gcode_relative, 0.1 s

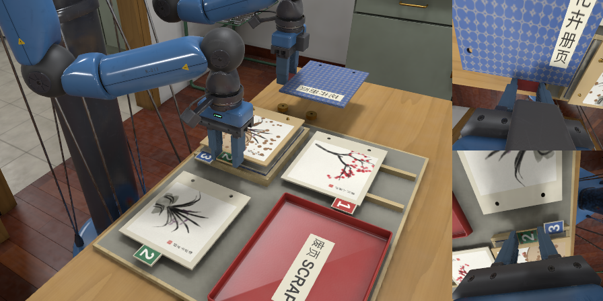R 381 -62 61, 0 0 -100, -100 -1 0, 39. L 351 264 88, 0 0 -100, 1 -100 0, 39. Base. Camera 747 -600 558, -45 66 -60, 84 54 -4

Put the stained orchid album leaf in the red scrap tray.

T1 G91 G1 X1.7 Y-1.9 Z8.5 A0.0 B0.0 C0.0 S0.0
T2 G91 G1 X0.0 Y0.0 Z0.0 A0.0 B0.0 C0.0 S29.4
